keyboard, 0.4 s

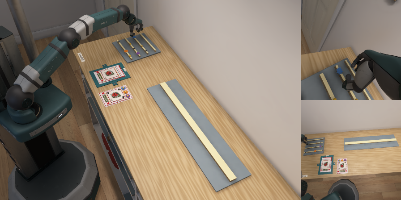R -80 1012 1494, 1 100 0, 64 -1 77, 15, tips 17 26 107, 17 69 108, 6 43 74. Base. Camera 1063, 0 73 68, 100 0 0

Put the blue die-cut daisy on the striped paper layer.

> a2 f4 w1 B 0 0 -0.1
